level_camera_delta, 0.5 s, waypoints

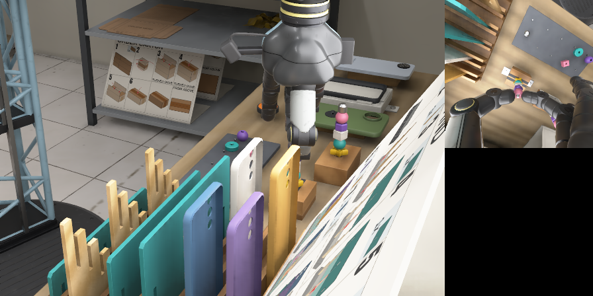R 99 436 836, -1 100 0, 0 0 100, 11, tips 0 -19 158, 30 106 170, 0 15 160, -30 110 169. Camera 531, 0 47 89, 100 0 0

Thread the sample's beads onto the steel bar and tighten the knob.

R500502500500500500489t500503499i500500500m500497499r500504497
